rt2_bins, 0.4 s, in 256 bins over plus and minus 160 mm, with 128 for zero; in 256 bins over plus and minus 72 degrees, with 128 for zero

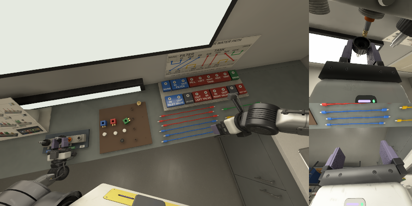R 370 -269 331, 7 5 -100, 52 -85 -1, 94. L 143 559 121, 93 34 12, -34 94 0, 40. Base. Head 12 69. Camera 215 12 836, 36 8 -93, 21 -98 0

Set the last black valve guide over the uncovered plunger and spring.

0 128 128 128 128 128 128 0 128 128 115 127 128 128 174 128 128 128 128 128
